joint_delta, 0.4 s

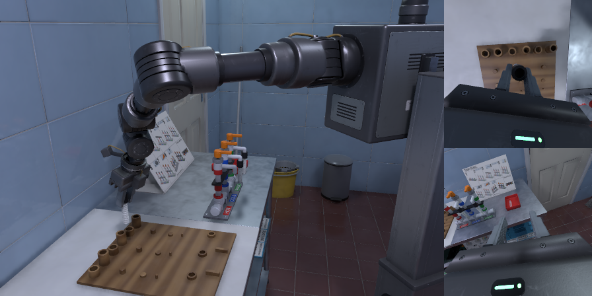R joints 80 54 -124 105 20 -7 -104, 604 -215 293, 66 67 -35, 71 -70 0, 48. L joints 73 98 -106 97 -40 -14 -56, 322 717 198, 28 22 -93, 62 -79 0, 25. Torso joints 931. Camera -646 788 682, 88 -35 -33, -37 -93 -1

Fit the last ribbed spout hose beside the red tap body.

L476433524674443343655475
